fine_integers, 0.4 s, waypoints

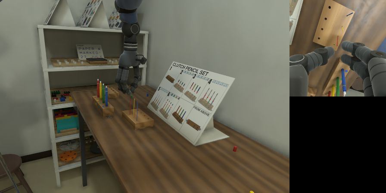R 669 -162 159, 1 0 -100, -99 -17 -1, 13, tips 0 -19 177, 15 16 178, -15 17 178. Base. Camera 178 -846 412, 62 72 -32, 77 -64 5
66855,-16195,15923,-23919,20247,-52,1292,0,-1855,17685,1517,1650,17773,-1517,1725,17810,0,0,0

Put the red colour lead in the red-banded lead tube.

66895,-15914,12423,-23902,20237,-52,1274,0,-1850,17691,1517,1611,17784,-1517,1712,17814,-15,22,1
